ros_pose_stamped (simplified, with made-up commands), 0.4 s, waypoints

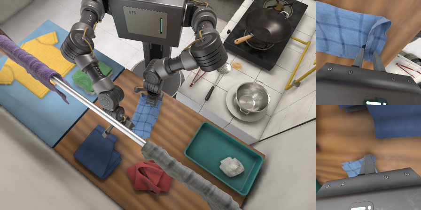R 643 11 796, 12 17 -98, -22 -96 -20, 0. L 451 111 802, 0 -1 -100, -99 12 0, 26. Base. Camera 841 224 1751, -37 -9 -93, -22 98 -1
right_pose: {position: {x: 0.6425, y: 0.0107, z: 0.7959}, orientation: {x: -0.988, y: 0.116, z: -0.048, w: 0.094}}
right_gripper: {position: 0.0000}
left_pose: {position: {x: 0.4508, y: 0.1106, z: 0.8021}, orientation: {x: 0.663, y: -0.749, z: 0.001, w: 0.003}}
left_gripper: {position: 0.0262}
base: {forward: 0.0000, left: 0.0000, turn_left: 0.000}

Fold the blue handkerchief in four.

right_pose: {position: {x: 0.6428, y: 0.0109, z: 0.7947}, orientation: {x: -0.988, y: 0.116, z: -0.048, w: 0.094}}
left_pose: {position: {x: 0.4510, y: 0.1105, z: 0.8009}, orientation: {x: 0.662, y: -0.749, z: 0.001, w: 0.003}}
left_gripper: {position: 0.0002}
base: {forward: 0.0001, left: 0.0000, turn_left: 0.000}
